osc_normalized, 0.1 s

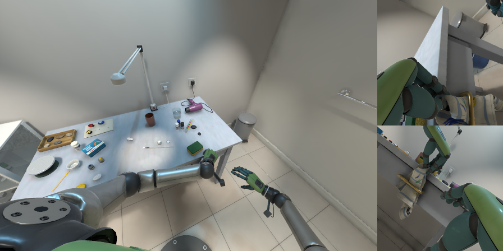R 546 -120 698, 27 65 -72, 27 66 70, 96, tips 15 -12 123, 21 106 124, 4 106 125, -13 107 122, -28 104 102. L 571 81 762, 34 36 -87, -91 36 -20, 0, tips 14 -39 124, 22 -48 125, 5 -48 126, -12 -47 122, -28 -49 109. Camera 127 31 1457, 68 28 -68, 38 -93 0

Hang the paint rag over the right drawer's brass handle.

[0.000, 0.000, 0.000, 0.000, 0.000, 0.000, -1.00, 0.000, 0.000, 0.000, 0.000, 0.000, 0.000, 0.000, 0.000, 0.000, 0.000, 0.000, 0.000, 0.000, 0.000, 0.000, -0.013, 0.004, -0.035, 0.052, -0.057, -0.001, 1.00, 0.000, 0.000, 0.000, 0.000, 0.000, 0.000, 0.000, 0.000, 0.000, 0.000, 0.000, 0.000, 0.000, 0.000, 0.000]
